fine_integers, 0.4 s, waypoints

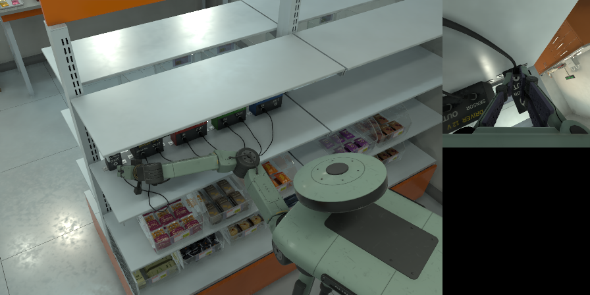R 933 165 48, 84 -2 -54, 28 87 41, 12. Base. Camera -132 809 1251, 48 -57 -67, -76 -65 1
93326,16468,4783,5624,20772,2780,1179,0,0,0

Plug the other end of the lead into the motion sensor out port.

95327,15781,4910,5633,20771,2766,0,3,1,0
